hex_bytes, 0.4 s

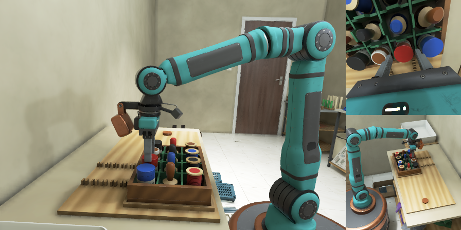R -65 253 617, 0 100 0, -4 0 -100, 62. Camera 366, 1 21 98, 100 -3 0

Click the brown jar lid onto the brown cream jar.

82742C6A480080080066F
